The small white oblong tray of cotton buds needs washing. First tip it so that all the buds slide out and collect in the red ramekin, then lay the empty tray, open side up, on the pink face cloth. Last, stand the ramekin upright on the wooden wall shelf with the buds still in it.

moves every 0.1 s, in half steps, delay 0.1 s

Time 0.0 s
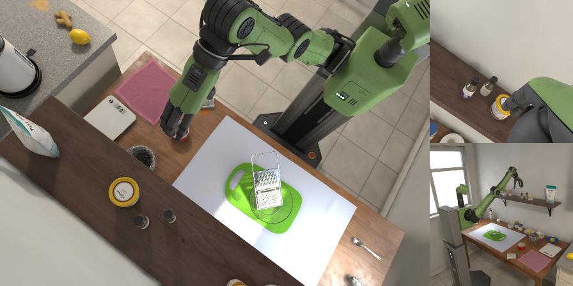C571 R505648317500600500442500419096t515488623i521606624m504606625r487607622e560647370

hold
R500494500
R500482500e500482500
R500464500e500466500
R502450500e502454502
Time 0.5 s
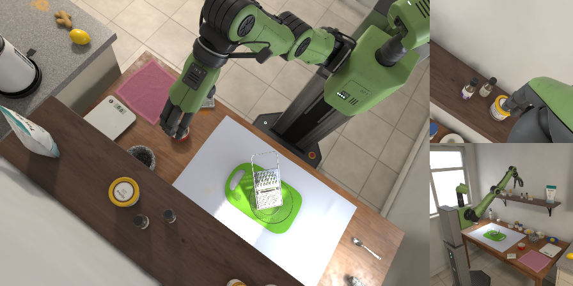C571 R505645317500600500442500419096t515488623i521606624m504606625r487607622e560646370

R502442498e504448502
R500442498e504448504
R498448498e502452502
R498452498e500454500
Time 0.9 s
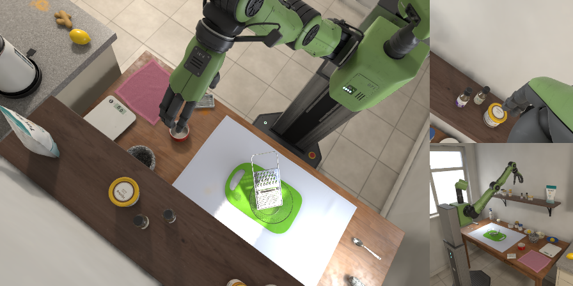C571 R505634317499600499442499419096t515488623i521606624m504606625r487607622e560635371

R498460498e498458498
R498474498e496470498
hold
hold
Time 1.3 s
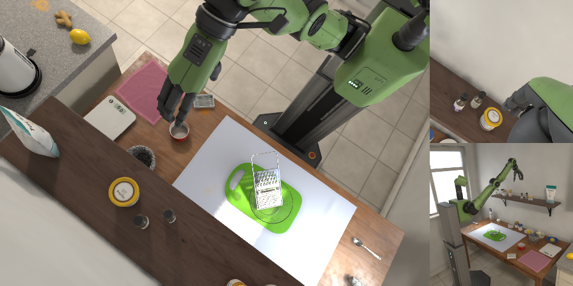C571 R505627317500600500442500419096t515488623i521606624m504606625r487607622e560626370

hold
hold
hold
Rm500499500
Ri498500500m500488501r500494501
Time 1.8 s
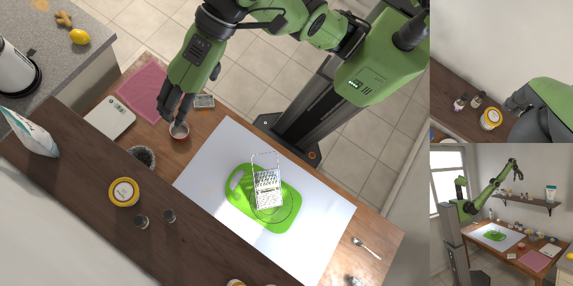C571 R505627317500600500442500419096t515488623i521606624m504606625r487607622e560626370

Ri496500500m500457488r500467498
Ri495500500m502443464r502439474
Rm502458455r502446453
Ri498500500m502482467r504473451
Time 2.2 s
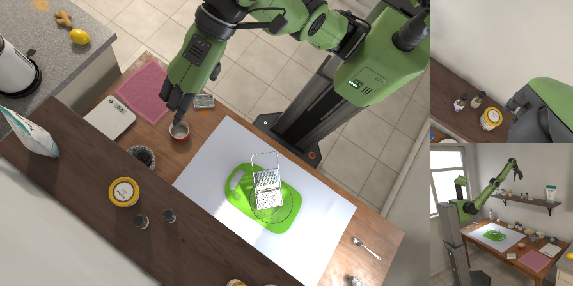C571 R505627317500600500442500419076t515488623i517605624m505552601r487554607e560626370

Rr501494474
Rm500498493
Rr500500496
R496506500502498502500t500503501i500497501m500500497
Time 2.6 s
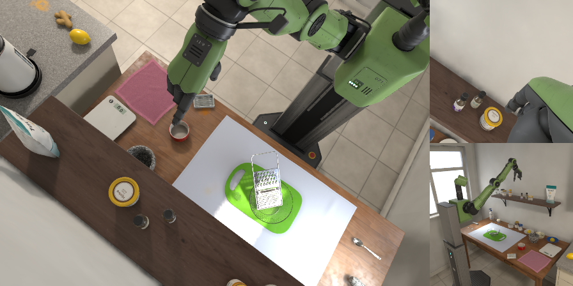C571 R505627317500600500442500419071t515488623i515605624m506543576r490540570e560626370

R488518495508492508500t500507502i500493502m500500497r500500497
R478536491511486515500t500502501i500498501m500500499
R471550487515480521500t500498499i500502499
R467562486515478529500t500497499i500504499m500500501
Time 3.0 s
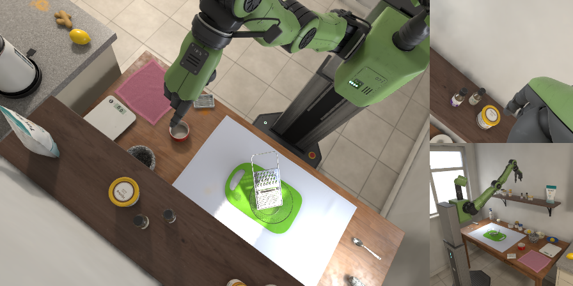C571 R501632316492600505448500415066t515491624i515601625m506543573r490540566e557633366

R466574488514478535500
R468584493514480539500
R472590499512484539500
R476596505510488540500
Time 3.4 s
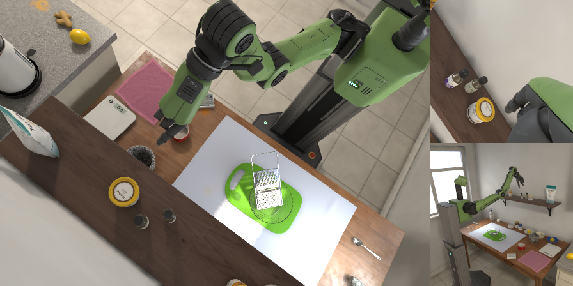C571 R493647314466593512461498408069t515489623i515605624m506543574r490540566e549657357

R483606513506494538500
R489616520502500536500
R495626526498506534500
R501632532495508530500
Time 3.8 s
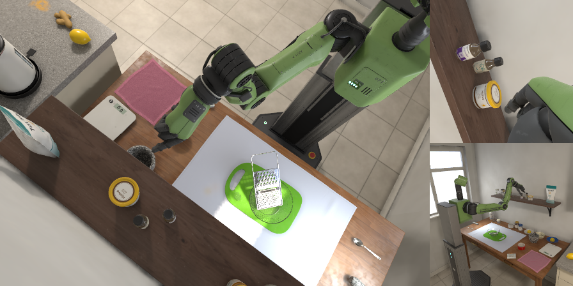C571 R489670317441580514466491406070t515489623i515605624m506543574r490540566e545691357

R506636536491510522500
R510636540489512516500
R514634543488512509500
R518634545488508507500
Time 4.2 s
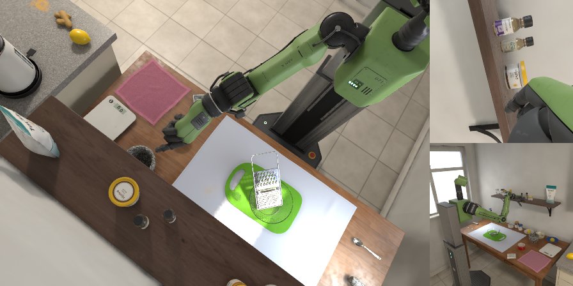C571 R490698325431571514461479410070t515489623i515605624m506543574r490540566e548724373

R522632547490506506500
R524632549494502504500
R526632551496498502500
R528630553498492502500
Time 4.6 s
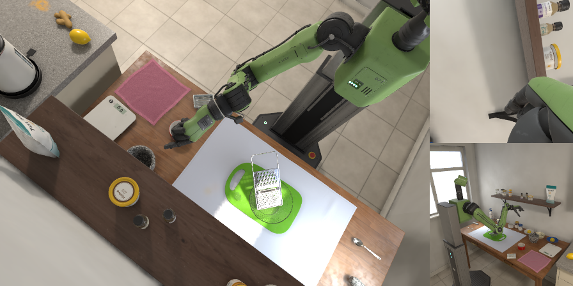C571 R494725334428569511460471413070t515489623i515605624m506543574r490540566e555743399

R531628557502486502500
R533626560508480502500
R535624564512474501500
R537620566516468501500
